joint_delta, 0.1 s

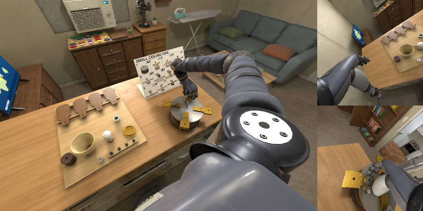R joints 79 64 -106 69 -93 100 -12, 413 -558 140, 0 0 -100, -95 -30 0, 36, tips 15 21 124, 23 72 125, 6 72 125, -10 40 66, -21 39 60. L joints 67 93 -38 138 86 -83 46, 381 332 431, 0 0 -100, -100 0 0, 96, tips 15 12 123, 21 -106 124, 4 -106 125, -13 -107 122, -28 -104 102. Torso joints 864. Base. Head -40 50. Camera 110 -49 713, 49 -41 -77, -64 -77 0

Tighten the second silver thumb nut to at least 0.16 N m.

R520546472641352452352501t500500500i500500500m500500500r500500499l500500500 L501499501500501499501500 B500500500 E500500
